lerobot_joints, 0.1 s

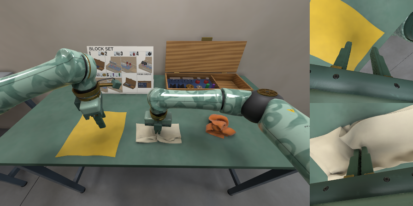R joints 89 14 -96 91 110 -98 112, 466 -15 874, 1 0 -100, -6 -100 0, 3. L joints 90 47 -73 118 137 -130 45, 429 198 1009, -1 1 -100, -95 -32 0, 40. Torso joints 303. Base. Head 0 43. Camera 163 0 1344, 73 0 -68, 0 -100 0
{"right_j1.pos": 89.3, "right_j2.pos": 13.8, "right_j3.pos": -96.3, "right_j4.pos": 91.1, "right_j5.pos": 110.1, "right_j6.pos": -97.8, "right_j7.pos": 112.0, "right_grip.pos": 3, "left_j1.pos": 90.0, "left_j2.pos": 46.9, "left_j3.pos": -72.8, "left_j4.pos": 117.8, "left_j5.pos": 136.6, "left_j6.pos": -129.5, "left_j7.pos": 45.4, "left_grip.pos": 36, "t1.pos": 302.5, "forward.pos": 0.0, "left.pos": 0.0, "turn_left.pos": 0.0, "pan.pos": -0.1, "tilt.pos": 43.0}

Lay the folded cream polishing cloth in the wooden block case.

{"right_j1.pos": 89.1, "right_j2.pos": 13.7, "right_j3.pos": -96.4, "right_j4.pos": 90.9, "right_j5.pos": 109.9, "right_j6.pos": -97.6, "right_j7.pos": 111.9, "right_grip.pos": 0, "left_j1.pos": 90.0, "left_j2.pos": 46.9, "left_j3.pos": -72.7, "left_j4.pos": 117.7, "left_j5.pos": 136.7, "left_j6.pos": -129.6, "left_j7.pos": 45.3, "left_grip.pos": 36, "t1.pos": 302.4, "forward.pos": -0.1, "left.pos": 0.1, "turn_left.pos": 0.0, "pan.pos": 0.0, "tilt.pos": 43.0}
